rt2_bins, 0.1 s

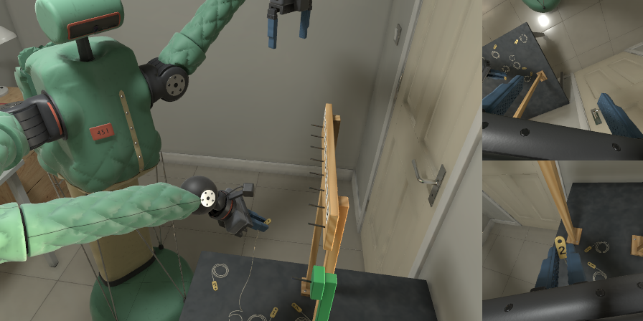R 701 112 332, 30 67 -68, 89 -46 -6, 13. L 519 379 705, 0 0 -100, 0 100 0, 110. Camera 1158 -360 1013, -60 54 -59, 67 74 -1

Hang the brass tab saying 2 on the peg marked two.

0 128 132 143 138 122 120 254 128 128 128 128 128 128 0
